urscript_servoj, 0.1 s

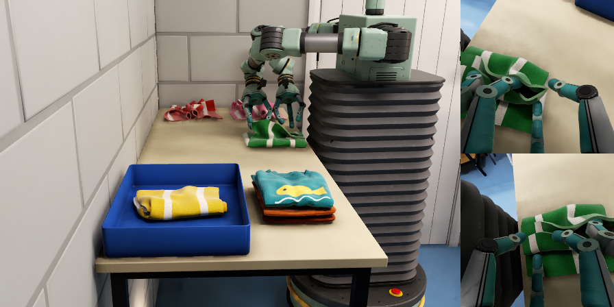R joints 87 41 -117 142 -141 40 -31, 294 -22 78, -1 66 -75, 70 -54 -48, 47, tips 0 -29 146, 30 19 147, -26 15 147. L joints 92 -18 -117 73 -133 135 83, 427 -18 77, 3 67 -74, 70 51 49, 47, tips 0 29 147, 30 -19 147, -25 -15 146. Torso joints 329. Base. Camera 685 1628 506, -10 -94 -31, -100 10 1
servoj([1.5261, 0.7198, -2.0502, 2.4733, -2.4637, 0.7063, -0.5331]) # right
rq_move(170) # right
set_thumb([0.000, -0.029, 0.146]) # right
set_index([0.030, 0.019, 0.147]) # right
set_middle([-0.026, 0.015, 0.147]) # right
servoj([1.6003, -0.3156, -2.0416, 1.2790, -2.3265, 2.3579, 1.4488]) # left
rq_move(171) # left
set_thumb([0.000, 0.029, 0.147]) # left
set_index([0.030, -0.019, 0.147]) # left
set_middle([-0.025, -0.015, 0.146]) # left
set_torso([0.329])
set_base([0.000, 0.000, 0.0000])

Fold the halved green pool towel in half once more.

servoj([1.6662, 0.6902, -2.0817, 2.4940, -2.3174, 0.7826, -0.5540]) # right
rq_move(167) # right
set_thumb([0.000, -0.030, 0.146]) # right
set_index([0.031, 0.021, 0.146]) # right
set_middle([-0.025, 0.015, 0.147]) # right
servoj([1.6388, -0.2474, -1.9705, 1.3627, -2.3227, 2.3216, 1.4540]) # left
rq_move(169) # left
set_index([0.031, -0.020, 0.146]) # left
set_middle([-0.026, -0.015, 0.146]) # left
